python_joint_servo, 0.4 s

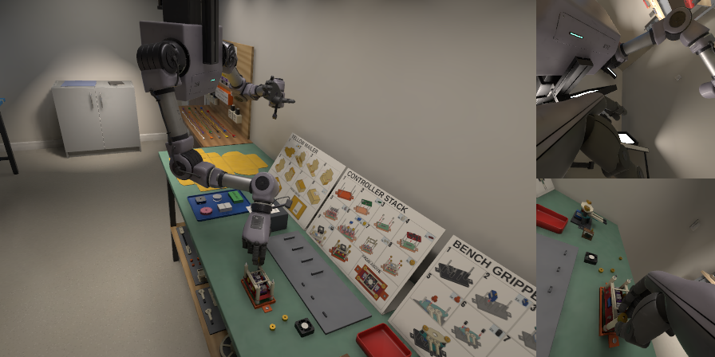R joints 11 2 81 -34 -85 80, 477 -390 89, 0 0 -100, 19 -98 0, 15, tips 15 32 124, 22 62 125, 5 61 125, -12 42 57, -27 39 52. L joints -11 53 138 158 -36 -166, 359 107 477, 74 -64 18, 66 65 -39, 96, tips 15 12 123, 26 -105 124, 5 -106 125, -16 -106 122, -40 -102 103. Torso joints 599. Base. Camera 694 -1106 727, -26 86 -44, 95 32 7
right.servo_j([0.191, 0.041, 1.405, -0.594, -1.478, 1.397])
right.gripper.move(0.015)
right.move_thumb(0.015, 0.032, 0.124)
right.move_index(0.022, 0.062, 0.125)
right.move_middle(0.005, 0.061, 0.125)
right.move_ring(-0.012, 0.042, 0.057)
right.move_little(-0.027, 0.039, 0.052)
left.servo_j([-0.192, 0.920, 2.415, 2.761, -0.636, -2.901])
left.gripper.move(0.096)
left.move_thumb(0.015, 0.012, 0.123)
left.move_index(0.026, -0.105, 0.124)
left.move_middle(0.005, -0.106, 0.125)
left.move_ring(-0.016, -0.106, 0.122)
left.move_little(-0.040, -0.102, 0.103)
torso.move(0.599)
base.move(0.000, 0.000, 0.000)

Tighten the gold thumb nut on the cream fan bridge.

right.servo_j([-0.009, 0.215, 1.676, -0.115, -1.106, 0.571])
right.gripper.move(0.016)
right.move_thumb(0.015, 0.031, 0.124)
right.move_index(0.022, 0.063, 0.125)
right.move_middle(0.005, 0.063, 0.125)
right.move_ring(-0.012, 0.040, 0.064)
right.move_little(-0.027, 0.038, 0.058)
left.servo_j([-0.192, 0.917, 2.415, 2.758, -0.635, -2.899])
base.move(0.000, 0.000, 0.001)
